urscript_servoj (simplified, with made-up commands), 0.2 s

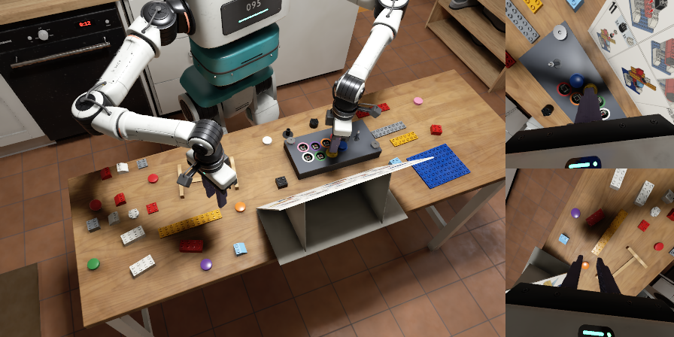R joints 71 61 -66 101 -97 99 116, 458 -341 155, 0 0 -100, -98 -19 0, 34. L joints 89 22 -104 89 -91 76 -65, 474 81 69, 0 0 -100, 74 -67 0, 0. Torso joints 388. Base. Camera 928 -543 1046, -46 31 -83, 57 82 -1
right: servoj([1.2463, 1.0658, -1.1492, 1.7556, -1.7011, 1.7296, 2.0260])
right: rq_move(187)
left: servoj([1.5468, 0.3919, -1.8074, 1.5593, -1.5910, 1.3234, -1.1322])
left: rq_move(255)
set_torso([0.388])
set_base([0.000, 0.000, 0.0000])

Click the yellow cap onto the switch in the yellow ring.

right: servoj([1.2472, 1.0610, -1.1502, 1.7474, -1.7019, 1.7309, 2.0226])
left: servoj([1.5307, 0.3855, -1.8151, 1.5437, -1.5986, 1.3111, -1.1393])
set_base([0.000, 0.000, 0.0002])
